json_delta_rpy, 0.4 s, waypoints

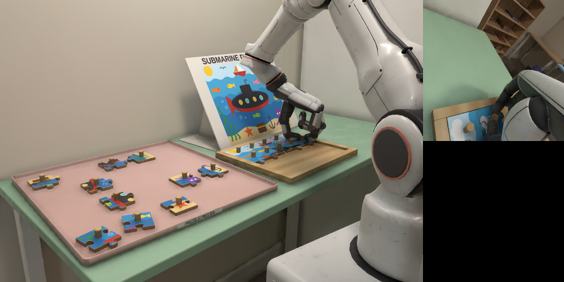R 588 -321 17, -4 -3 -100, -61 -79 5, 0, tips 25 51 154, 26 80 156, 9 64 89, -14 61 79, -31 59 72. Base. Camera -204 538 374, 80 -53 -30, -55 -83 -1

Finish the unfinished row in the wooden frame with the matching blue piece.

{"arm": {"position": {"x": 0.0, "y": -0.1, "z": 2.1}, "grip": 0.02, "thumb": {"thumb_x": -0.1, "thumb_y": -2.9, "thumb_z": -0.5}, "index": {"index_x": -0.2, "index_y": 3.1, "index_z": -0.3}, "middle": {"middle_x": 0.0, "middle_y": 0.0, "middle_z": -0.1}, "ring": {"ring_x": -0.4, "ring_y": -0.3, "ring_z": 0.0}, "little": {"little_x": 0.7, "little_y": -0.3, "little_z": 0.5}}, "base": {"forward": 0.0, "left": -0.1, "turn_left": 0.0}}
